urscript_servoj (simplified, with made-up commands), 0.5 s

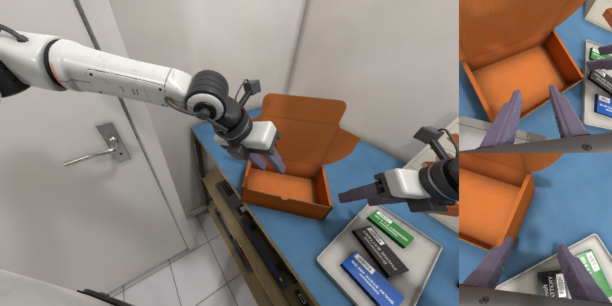R joints 118 63 -123 119 -92 55 42, 483 -236 948, 35 22 -91, 25 -96 -13, 72. L joints 114 35 -110 116 -90 44 67, 472 1 1014, 33 -49 -81, -35 -86 37, 44. Torso joints 357. Base. Camera 150 23 1333, 72 21 -67, 28 -96 0
right: servoj([2.0594, 1.0974, -2.1435, 2.0706, -1.6114, 0.9554, 0.7381])
right: rq_move(112)
left: servoj([1.9956, 0.6195, -1.9143, 2.0187, -1.5723, 0.7697, 1.1623])
left: rq_move(168)
set_torso([0.357])
set_base([0.000, 0.000, 0.0000])

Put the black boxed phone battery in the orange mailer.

right: servoj([2.1138, 1.4030, -2.1320, 2.2339, -1.6010, 1.1916, 0.3021])
left: servoj([1.9140, 0.7794, -1.7764, 1.6655, -1.0850, 1.1708, 0.1625])
